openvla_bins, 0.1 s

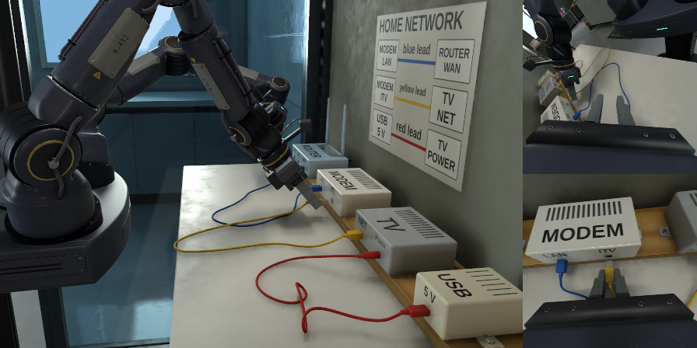R 114 57 975, 63 71 31, 15 28 -95, 15. L -4 -74 1160, -21 73 -65, -62 41 66, 24. Base. Camera 372, 0 -96 -28

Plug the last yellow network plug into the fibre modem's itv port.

130 128 128 128 128 128 0 128 128 128 128 128 128 55 128 128 128
